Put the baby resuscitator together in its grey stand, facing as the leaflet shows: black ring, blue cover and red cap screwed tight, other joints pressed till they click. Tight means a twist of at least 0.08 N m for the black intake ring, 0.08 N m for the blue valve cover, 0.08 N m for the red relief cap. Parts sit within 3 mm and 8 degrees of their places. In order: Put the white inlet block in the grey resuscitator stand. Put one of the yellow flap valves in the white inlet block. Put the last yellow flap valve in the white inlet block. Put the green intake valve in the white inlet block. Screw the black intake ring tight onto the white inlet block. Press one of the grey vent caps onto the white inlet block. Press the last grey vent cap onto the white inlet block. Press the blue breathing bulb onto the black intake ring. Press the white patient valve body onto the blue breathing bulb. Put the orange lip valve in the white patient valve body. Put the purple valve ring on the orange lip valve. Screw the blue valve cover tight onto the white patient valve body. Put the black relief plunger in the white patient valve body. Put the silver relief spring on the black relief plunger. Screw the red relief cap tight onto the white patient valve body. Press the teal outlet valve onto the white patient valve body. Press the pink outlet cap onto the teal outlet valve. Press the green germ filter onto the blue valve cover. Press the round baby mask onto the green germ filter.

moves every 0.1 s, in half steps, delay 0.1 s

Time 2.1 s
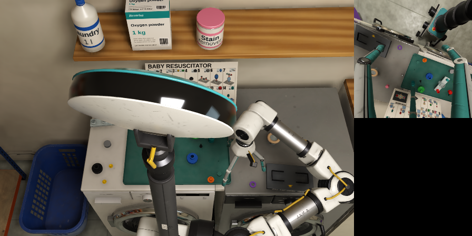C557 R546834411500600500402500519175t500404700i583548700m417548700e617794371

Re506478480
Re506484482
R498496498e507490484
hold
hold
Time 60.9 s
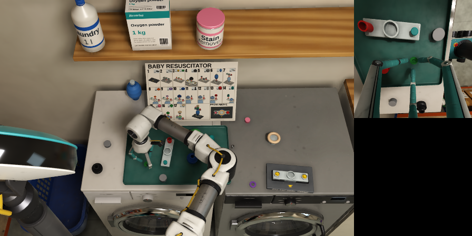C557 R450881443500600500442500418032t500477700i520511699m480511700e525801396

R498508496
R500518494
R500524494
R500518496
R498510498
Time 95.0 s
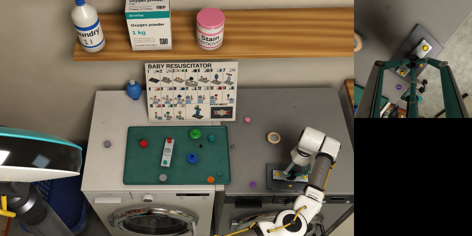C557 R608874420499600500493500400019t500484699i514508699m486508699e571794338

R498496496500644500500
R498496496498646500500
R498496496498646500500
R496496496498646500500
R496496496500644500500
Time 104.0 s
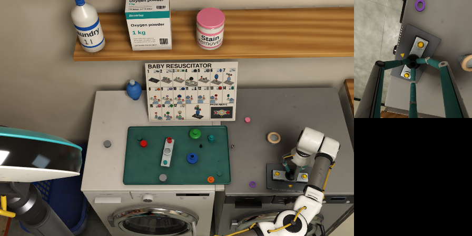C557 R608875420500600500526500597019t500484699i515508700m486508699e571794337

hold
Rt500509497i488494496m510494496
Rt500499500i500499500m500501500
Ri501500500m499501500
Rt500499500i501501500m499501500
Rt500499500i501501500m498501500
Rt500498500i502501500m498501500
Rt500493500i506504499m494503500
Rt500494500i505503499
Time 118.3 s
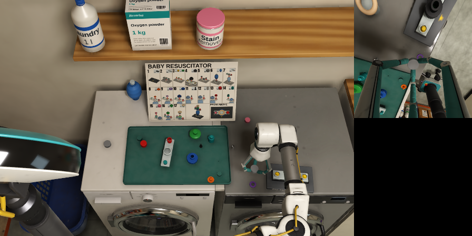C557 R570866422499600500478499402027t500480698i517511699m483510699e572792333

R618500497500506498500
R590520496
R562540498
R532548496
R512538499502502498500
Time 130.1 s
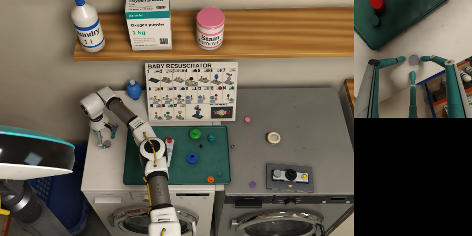C557 R402881471500600500410500456049t500469700i527516699m473516700e465801408

hold
R500500498
hold
hold
hold
R497508492
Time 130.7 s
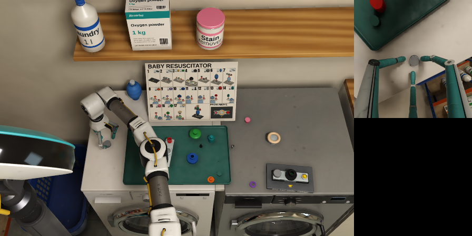C557 R402882471500600500410500456049t500469700i527516699m473516700e466801408

R499520488
R499526490
R500524494
R498514496
hold
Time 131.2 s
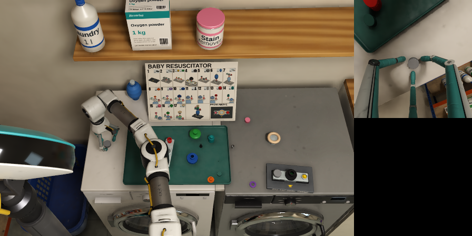C557 R402886470500600500410500456049t500469700i527516699m473516700e466803408

hold
Rt500503500i498499500m503498500
Rt500506500i496498500m505497500
hold
Rt500506500i496498500m505497500
Rt500506500i496498500m505497500
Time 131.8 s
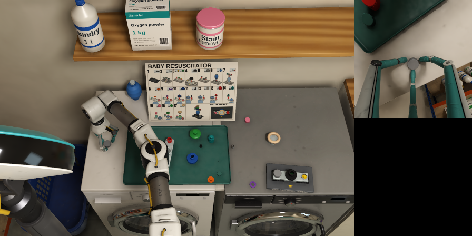C557 R402887470500600500410500456039t500475700i524514699m478513700e466803408

Rt500506500i496498500m505497500
Rt500506500i496498500m505497500
Rt500504499i496497499m505497498
Rt500511496i486491495m515491494
Rt500518493i476486491m524486490
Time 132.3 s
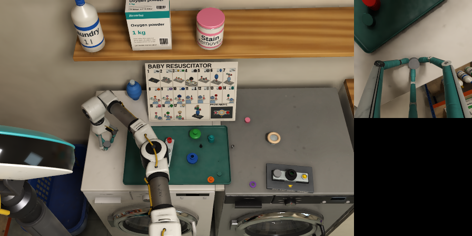C557 R402886470500600500410500456030t500481700i521512700m482511700e466803408

Rt500521492i473485489m526485489
hold
Rt500518493i473483489
Rt500518494i475483490
Rt500511497i483487494m518490494
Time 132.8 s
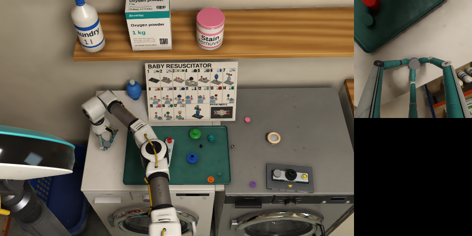C557 R402887470500600500410500456027t500483698i520513699m483510699e466803408

Ri482487493m518491493
R498494498i481487493
R498476498t500513496i481488493m517491494
R502454496
R520430493500502502500
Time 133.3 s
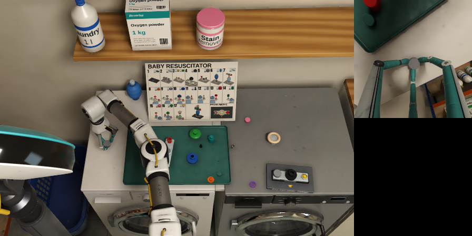C557 R402884470500600500410500456027t500482699i521512699m484510699e466803408

R543420487
R579434479500502500500
R608460471498502500500
R630480468498502500500
R642490465498504500500t500515495i477487491m520490492
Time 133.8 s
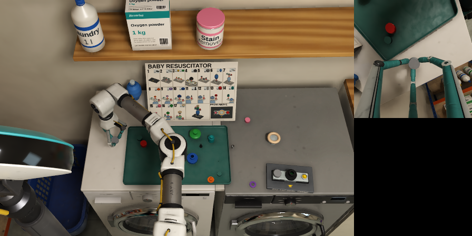C557 R417872466500600501410500457027t500482699i521512699m484510699e483796409

R646492463t500517494i475486490m522489491
R648494463498504498500t500519494i472484489m525487490
R648492463
R646492463498504498500i474484489
R646492463m525488490
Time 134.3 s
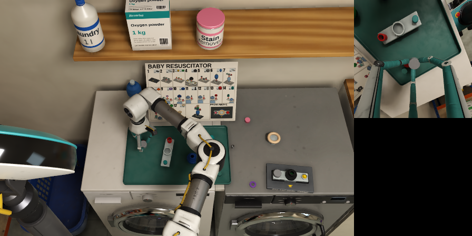C557 R451870459500600501408500460027t500483699i520513699m484510699e516795402

R646494463498504500500e614492429
R648494465498504500500
R648492465
R646492465500504498500
R646490463
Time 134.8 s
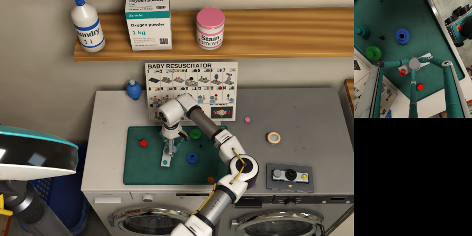C557 R484869451499600500407499462027t500483699i520512699m484510699e541794385

R646492463500504498500
R648492463498504500500
R646492465498504500500
R646492465
R646492465500504498500
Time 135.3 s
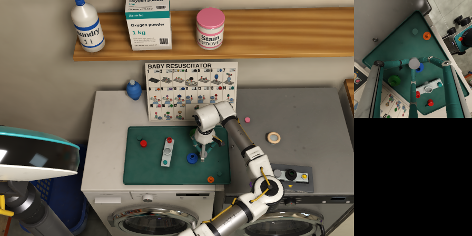C557 R518868443499600500406499465027t500483699i520512699m484510699e558793366

R648492463e541490421
R648492463500504498500
R648492463
R646492465500504498500
R646492465500504498500
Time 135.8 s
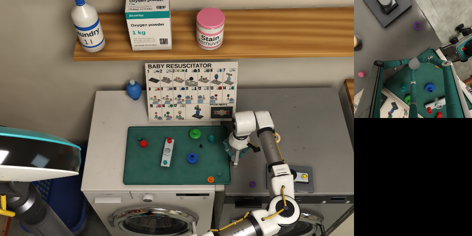C557 R551867435499600500406499467027t500483699i520512699m484510699e567792348

R646492465500504498500
R648490463
R648490463500504498500
R646490463
R646492465500504498500t501517494i473484488m525488490
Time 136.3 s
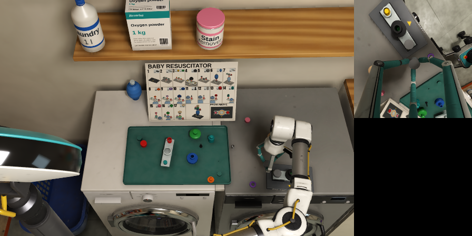C557 R585866427499600499405499470027t500483699i520512699m484510699e570792339

R644492465502504498500e497494518
R634494467
R620500468502502498500
R593520476500502498500
R563542482
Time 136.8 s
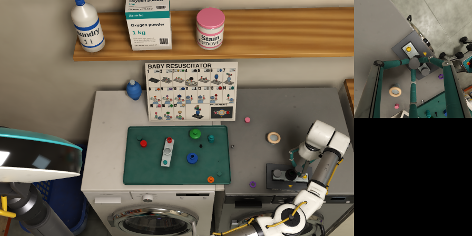C557 R616866420499600500404499472027t500483698i520512699m484510699e570791342

R533548490
R514540493
R500522496
hold
hold
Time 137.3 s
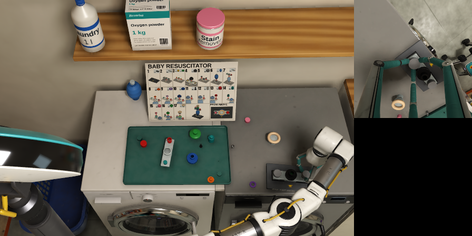C557 R623875418500600499404499473027t500483698i520512699m484510699e568794347

hold
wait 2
R494494496t501517495i472484489m524488491
R492494497
hold
hold
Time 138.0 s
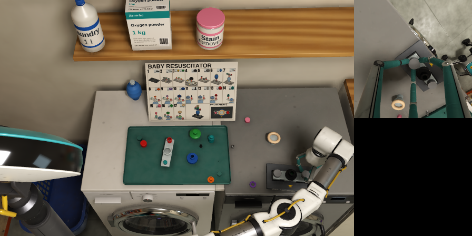C557 R622874418500600499404500473027t500482699i520513699m484510699e568794346

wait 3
Rt501517495i472484488
Rt501517495
Rt501517495
Rt501517494m524489491
R496500498t501517494
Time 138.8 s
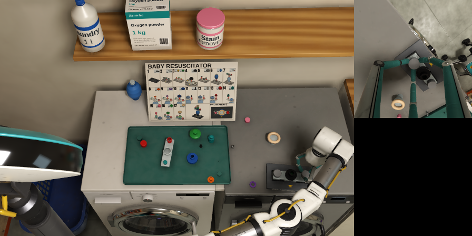C557 R622874418500600499404500473027t500482699i520512699m484510699e568794346

R498506498t501517494
R498510498t501517495
R496510496502502500500t501516495i472483488m523489491
R496506496502514500500t501516495
R498500494500530500500t501517495
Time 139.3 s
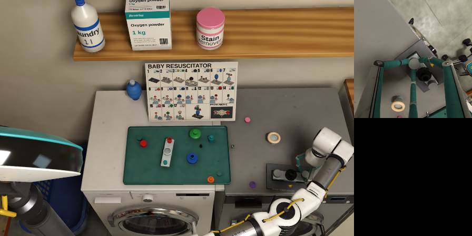C557 R622876419500600500404500473027t500482699i520513699m484510699e568795347

R498498498500540500500t501517495
R496498500500544500500t501517495
R494498496500544500500t501517494
R494498494500546500500t501517494
R496498492500546500500t501517495
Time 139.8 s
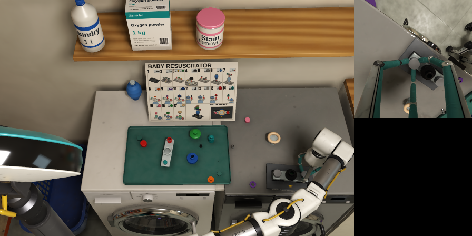C557 R623877419500600500400500501027t500482699i520512699m484510699e568796347

R497498492500544500500t501516495
R499498492500544500500t501516495
R500500494500544500500t501517495
R498500496500544500500t501517495
R494498498500542500500t501517495
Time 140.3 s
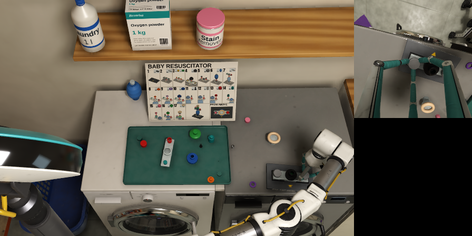C557 R623877418500600500406500535027t500482699i520512699m484510699e568796346

R494496496500532500500t501517494
R494496496t501517494
Rt501517494
Rt501517495
Rt501517495
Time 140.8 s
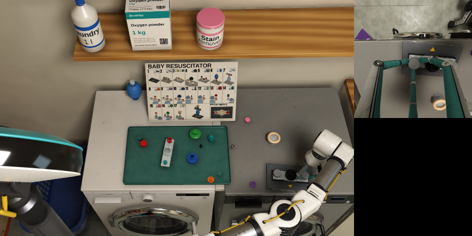C557 R623878418500600500416500554027t500482699i520512699m484510699e568796346

Rt501517495
R496502496t501517495
R496506496t501517495
R496510496t501517495
R496510498t501517495
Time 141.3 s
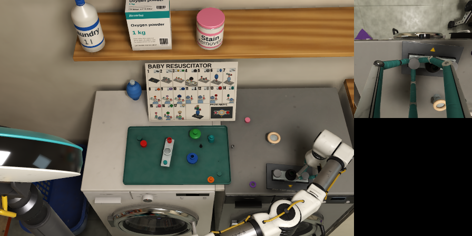C557 R623879418500600500416500554027t500482699i520512699m484510699e568796346

R496514496t501517494
R496518498t501517494m523490492
Rt501517494
Rt501517495
Rt500520493i475485491m524486490
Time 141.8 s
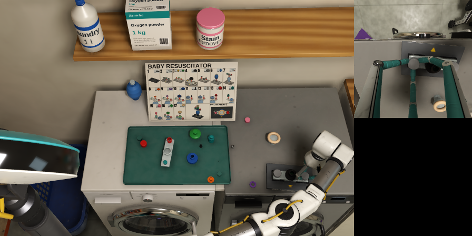C557 R623879418500600501416499554027t500482698i520512698m484509699e567797347

R496514496
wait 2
R496508496
R496502496
R496494496
R496490496
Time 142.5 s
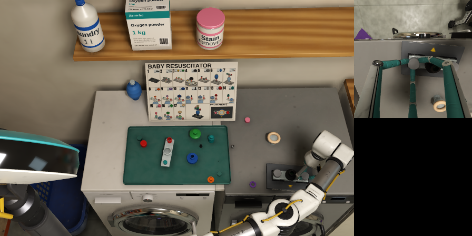C557 R623879418500600500415500553027t500481698i520512698m484508698e567797347

R496490496
Rt500517495i478487492m520489492
Rt500513497i482489494m516491494
Rt500515496i479488493m519489493
Rt500518494i476486491m522487491
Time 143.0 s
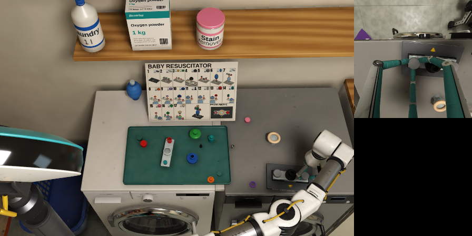C557 R623879418499600500415500553027t500481698i520512699m484509699e568796347

Rt500520494i474485490m525486490
R496496496
Rt500515495i480488493m519489493
R494498496t500505498i493496498m506496498
Rt500499500i501500500m499500500
Rt500499500
Rt500498500i501501500m499501500
Rt500498500i502501500m498501500
Rt500494500i505503500m494504500
R496496496t500492500i505503500m493504500
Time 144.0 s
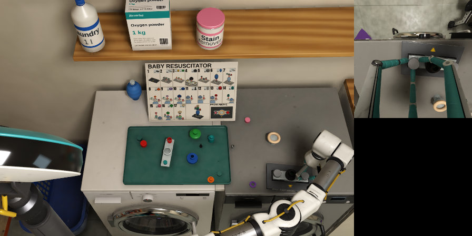C557 R623879418499600500416500553034t500478699i523514699m481511699e568796346

Ri502501500
Rt500497500m497502500
Rt500499501
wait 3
R496484496
R496470496
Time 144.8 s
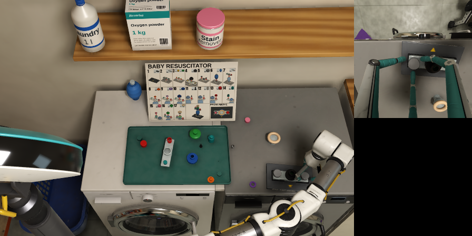C557 R623879418499600500416500554047t500470700i526516699m474515699e568796346

R496456496
R496450496
R496456498
R496468496
R496480496
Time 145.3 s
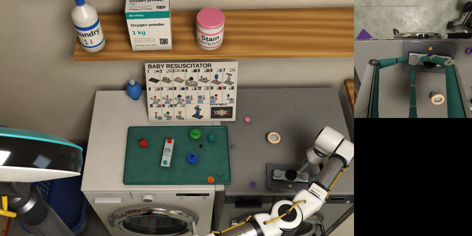C557 R623871418499600500415499553047t500470700i526516699m474515699e568794345

hold
hold
hold
B501499500
B509499500
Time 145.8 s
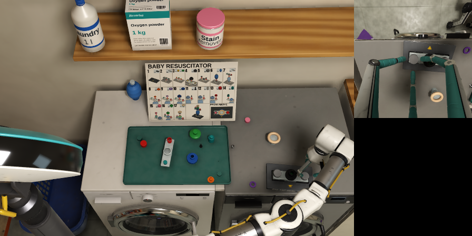C557 R623869418499600500416500554047t500470700i526516699m474515699e568793345

B524499499
B539499499
B548499499
B549499499
B542499499
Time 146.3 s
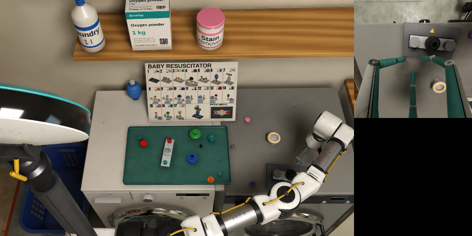C557 R624870435499600500416500554047t500470700i526516699m474515699e569793360

B529499500
hold
hold
hold
hold
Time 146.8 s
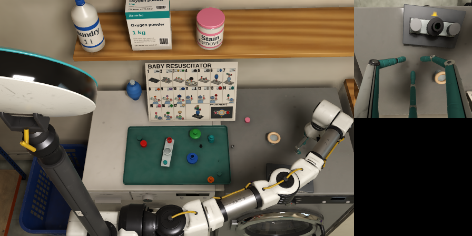C557 R626869444499600500416499554047t500470700i526516699m474515699e571793372

hold
hold
hold
hold
hold
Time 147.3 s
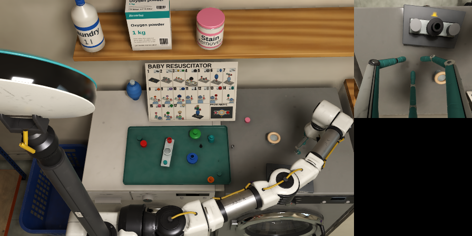C557 R625869444499600500416499554047t500470700i526516699m474515699e571793372

R474494500502496500500t500496500i503501500m497502500
R446490502502492500500t500491500i508504500m492505500
R404486506504486500500t500486500i512507500m488507500
R370482511504480500500t500484500i514508500m486508500
R349482514506476500500t500483500i515509500m485509500
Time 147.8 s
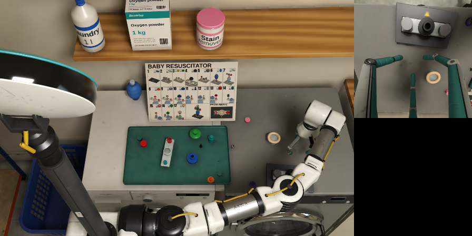C557 R615868446500600502413499549071t500458700i536521699m464521699e573792366

R339480515506476500500
R337482515506476500500
R335480515506476500500
R337480515506474500500
R337480517506474502500
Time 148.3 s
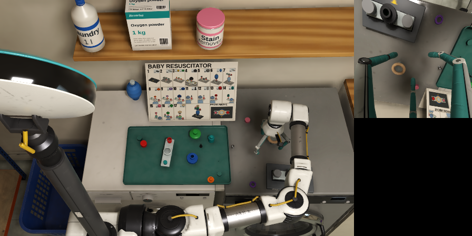C557 R580864450502600507405500532099t500444700i549528699m452528699e575792356

R337482517506474502500
R337484517504474500500e494494536
R337484517506474498500e489496547
R337484519506474498500e486494559
R339488519506474498500e480502567
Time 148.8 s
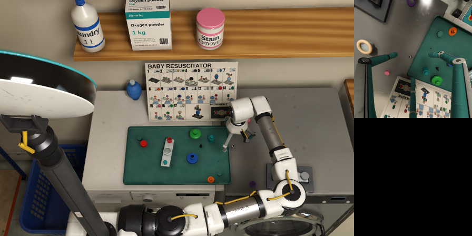C557 R544861455502599512401500512099t500444700i549528699m452528699e574791362

R339490519508474497500e475502576
R339492521508472497500
R339494521508472497500
R339496523508472495500
R339498523510472495500
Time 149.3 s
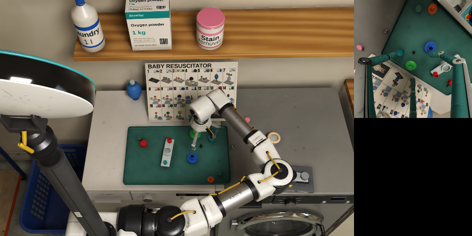C557 R508859461501598517400503491099t500444700i549528699m452528699e567791380

R337500523510472495500e435498603
R339502525510472493500
R339502525510470493500
R339504525510470493500
R340504529512472493500
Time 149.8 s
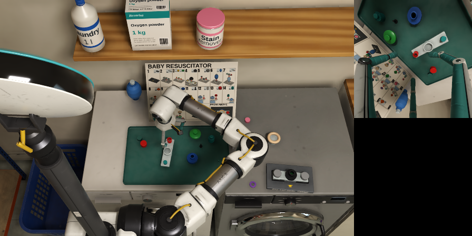C557 R472860467502597524405509470099t500444700i549528699m452528699e551791405

R342504535512474493500e386498590
R353502554510474493500e381496580
R369500579510478493500e384496568
R397500607508484495500e389500555
R426500627506490498500
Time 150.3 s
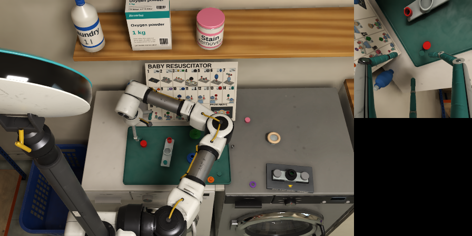C557 R440861480502595531413517453099t500444700i549528699m452528699e524791426

R455498635506494498500
R475496636
R487496633
R495494631504500502500
R500494620
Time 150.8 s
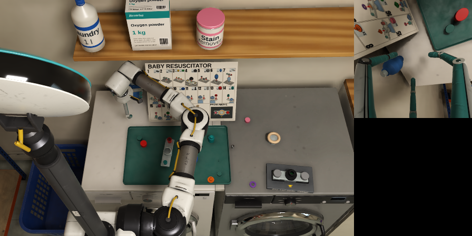C557 R431861511502595533415519450099t500444700i549528699m452528699e503791434

R503494610
R508494596
R510494584
R510494565
R507494548
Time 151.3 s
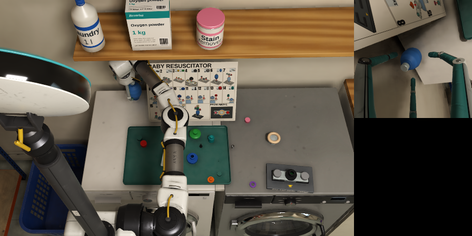C557 R432861533502594533415519450099t500444700i549528699m452528699e485792437

R504496526
hold
hold
hold
hold
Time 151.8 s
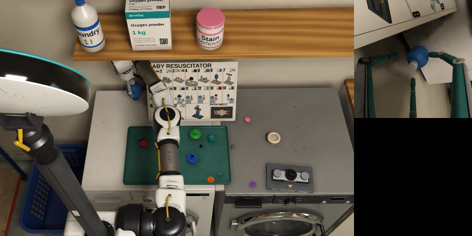C557 R433861538502594534415520450099t500444700i549528699m452528699e478791437

hold
hold
R500498496
hold
R500498496
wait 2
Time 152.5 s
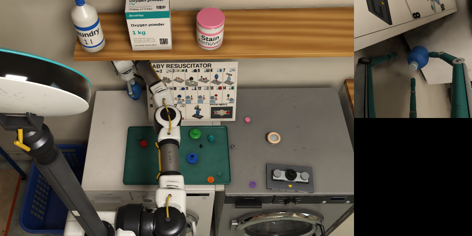C557 R433861538502594534415520451099t500444700i549528699m452528699e478792437

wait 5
R497512492
R495528488
R495548490
R496554494
R496548496
R498536496
